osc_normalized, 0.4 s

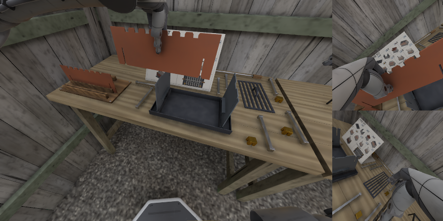R 403 -542 265, 0 0 -100, 100 0 0, 104, tips 9 -10 133, 25 112 135, 7 113 135, -11 113 131. L 529 -11 296, 12 3 -99, -96 25 -10, 0, tips 17 -43 134, 27 -54 136, 7 -59 136, -11 -75 133. Base. Camera 135 -8 425, 69 -5 -72, -7 -100 0

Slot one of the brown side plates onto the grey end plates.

[-0.001, -0.002, -0.001, 0.000, 0.000, 0.000, -1.00, 0.000, 0.000, 0.000, 0.000, 0.000, 0.000, 0.000, 0.000, 0.000, 0.000, 0.000, 0.000, -0.222, -0.520, 0.001, 0.019, -0.006, 0.041, 1.00, 0.000, 0.000, 0.000, 0.000, 0.000, 0.000, 0.000, 0.000, 0.000, 0.000, 0.000, 0.000, 0.000, 0.000, 0.000]
